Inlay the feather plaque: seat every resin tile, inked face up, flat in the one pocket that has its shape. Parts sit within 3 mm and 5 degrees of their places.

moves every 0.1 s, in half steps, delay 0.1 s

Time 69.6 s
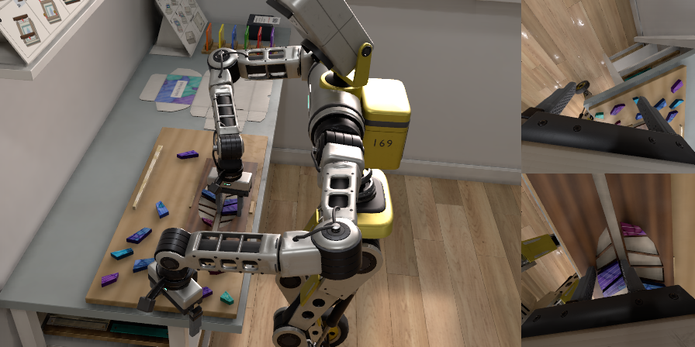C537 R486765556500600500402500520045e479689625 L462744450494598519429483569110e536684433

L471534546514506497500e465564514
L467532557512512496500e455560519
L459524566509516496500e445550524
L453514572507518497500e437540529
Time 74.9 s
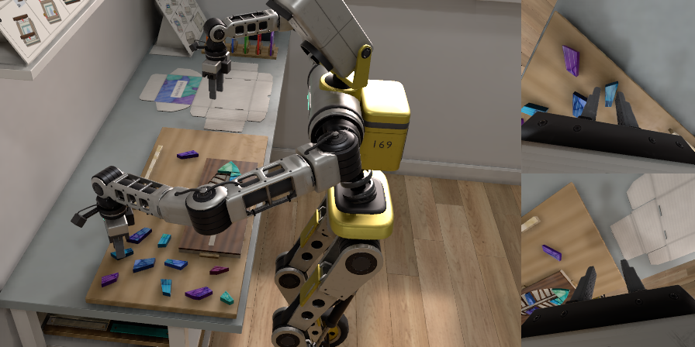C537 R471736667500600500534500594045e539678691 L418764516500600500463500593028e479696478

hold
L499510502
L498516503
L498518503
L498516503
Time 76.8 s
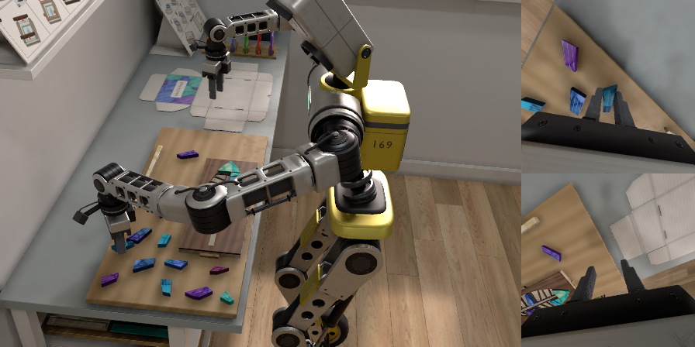C537 R470736667500600500535500594045e539678691 L420761520500600500455500589021e479695478

L560476570500438500500
L571484587500426500500
L577492595500418500500e493502522
L582498599500414500500
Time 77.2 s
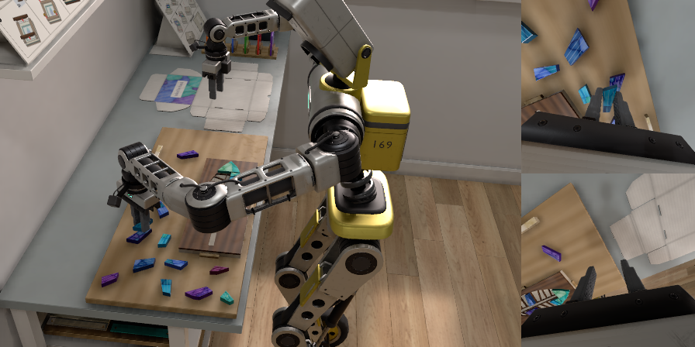C537 R471735667500600500535500594045e539677691 L435757537500600500417500555021e478695479

L584500600500412500500
L582502599500412500500
L582500599500412500500
L582500599500412500500
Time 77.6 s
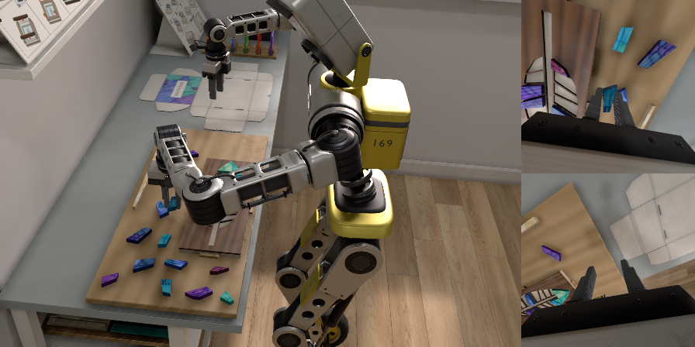C537 R471736667500600500535500594045e539677691 L453757558500600499400500494021e476698490

L582502599502414501500
L577504593502420501500
L570506584500426500500
L558510569501438498500
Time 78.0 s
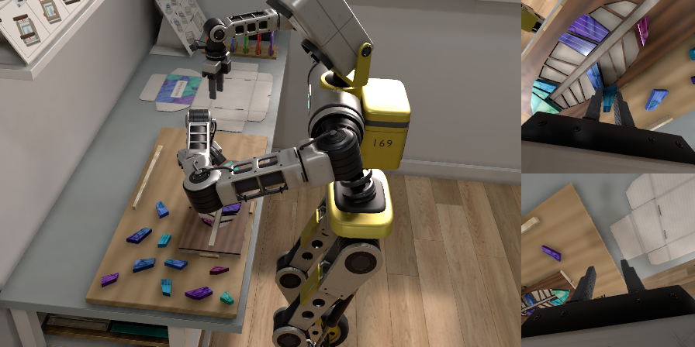C537 R471736667500600500535500594045e539677691 L469758578500600499420500440021e475704506

L543512553500452500500
L528510534500470500500
L516510519502482501500
L507510507
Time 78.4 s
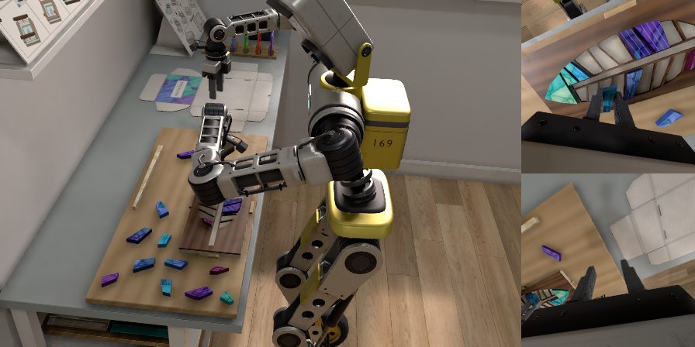C537 R471736667500600500535500594045e539677691 L476760587500600500438500421021e477707514

L502508501
hold
L498504499
hold
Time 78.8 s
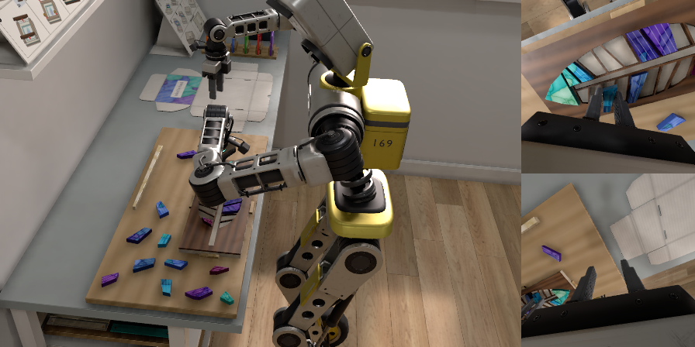C537 R470736667500600500535500594045e539677691 L476762587500600500439500421021e477707514

hold
hold
L502502501
L503506502498498499500
L503510502
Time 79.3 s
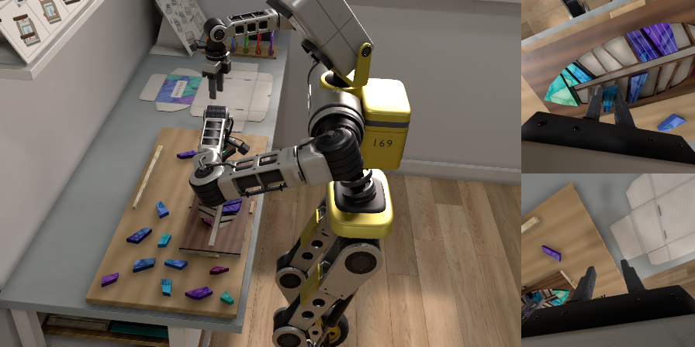C537 R471736667500600500535500594045e539677691 L476762587500600500439500421021e477708514

L504510500
L503510499
L500510500
L500510500
